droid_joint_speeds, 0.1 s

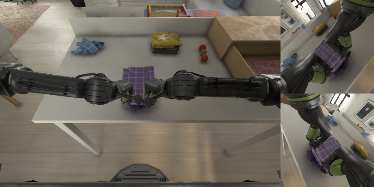R joints 74 40 -89 128 42 -69 66, 400 -43 907, -1 6 -100, 87 49 2, 0, tips 16 43 124, 22 53 126, 2 49 124, -13 47 122, -28 49 109. L joints 85 38 -101 130 41 -72 85, 397 51 908, -2 -5 -100, -95 31 0, 0, tips 14 -44 123, 22 -54 127, 3 -52 124, -13 -47 121, -27 -49 109. Torso joints 417. Base. Head 0 54. Camera 96 0 1376, 59 0 -81, 0 -100 0

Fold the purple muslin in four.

[0.00, 0.00, 0.00, 0.00, 0.00, 0.00, 0.00, 1.00, 0.000, 0.000, 0.000, 0.000, 0.000, 0.000, 0.000, 0.000, 0.000, 0.000, 0.000, 0.000, 0.000, 0.000, 0.000, 0.01, 0.00, 0.01, 0.00, 0.02, 0.00, -0.01, 1.00, 0.000, 0.000, 0.000, 0.000, 0.000, 0.000, 0.000, 0.000, 0.000, 0.000, 0.000, 0.000, 0.000, 0.000, 0.000, 0.000, 0.000, 0.000, 0.00, 0.00, 0.00]
